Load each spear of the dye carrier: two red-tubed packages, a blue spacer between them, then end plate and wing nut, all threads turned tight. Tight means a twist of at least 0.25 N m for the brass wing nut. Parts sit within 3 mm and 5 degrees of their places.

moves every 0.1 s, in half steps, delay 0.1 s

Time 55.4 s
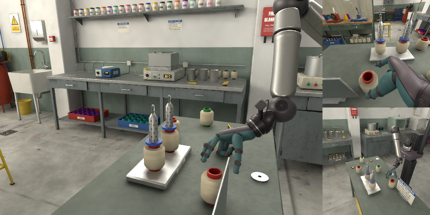C516 R539586397459579454425500567086t515496625i523595627m506599626r490540566l479539559e603471446

R484548478500500500500t500504501
R488536482t500499500
R494522490t500499500i500504498
hold
R502502500
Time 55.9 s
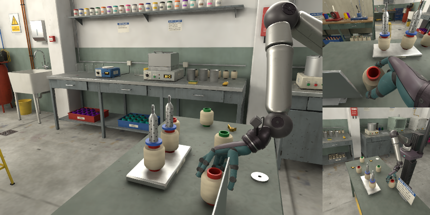C516 R536595393459579454425500567085t515497625i523596627m506598626r490540566l479539559e595481443

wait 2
Rt500502500i500507498m500499500
Rt500508501i500504499m500496500r500500499l500501499
R502498500t500513501i500501500m500494500r500500497l500500497
Ri500498500m500495500l501500497
Rt500492499i501499499m500503500r500500502l500500502
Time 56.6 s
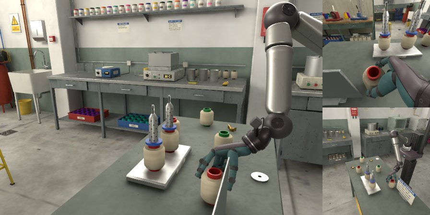C516 R536595393459579454426500567077t515504625i523598627m506594626r490540564l479539558e595482443

Rt499487499m500505500r500500502l500500502
Rt500489499r500500502
Rt500497499i500501499r500500501l500500501
hold
Rt500504500i500496500m500496500
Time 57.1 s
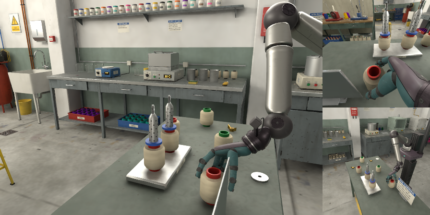C516 R536595393459579454426500567086t515495625i524597626m506597626r490540566l479539559e595482443

Rt500506500i500495500
Ri500495500m500496500
Rt500505500i500495500m500495500
Rt500505500i500495500m500495500
R502498500t500505500i499500500m500495500
